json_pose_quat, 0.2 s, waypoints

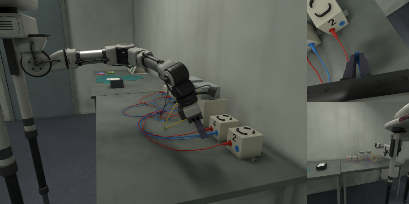R 802 -357 926, 40 -15 -91, -35 -94 0, 10. Base. Camera 471 -944 1239, 25 93 -29, 97 -26 -1
{"arm": {"position": [0.802, -0.357, 0.926], "rotation": [0.039, 0.960, -0.175, 0.213], "gripper": 0.010}, "base": [0.000, 0.000, 0.000]}

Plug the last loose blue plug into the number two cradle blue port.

{"arm": {"position": [0.845, -0.360, 0.914], "rotation": [0.020, 0.972, -0.089, 0.218], "gripper": 0.000}}
